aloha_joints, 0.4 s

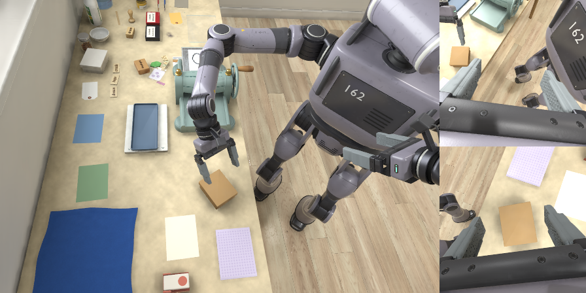R joints 85 53 -84 85 -67 66 -49, 531 -224 162, 15 57 -81, 97 -26 0, 94. L joints 96 29 -59 88 -48 90 -41, 378 43 407, -32 -68 -66, -91 42 0, 94. Torso joints 363. Camera 882 -49 911, -47 -26 -85, -62 78 10
[1.675, 0.514, -1.021, 1.539, -0.838, 1.578, -0.719, 1.00, 1.477, 0.925, -1.471, 1.486, -1.174, 1.145, -0.849, 1.00, 0.363]

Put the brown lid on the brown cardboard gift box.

done
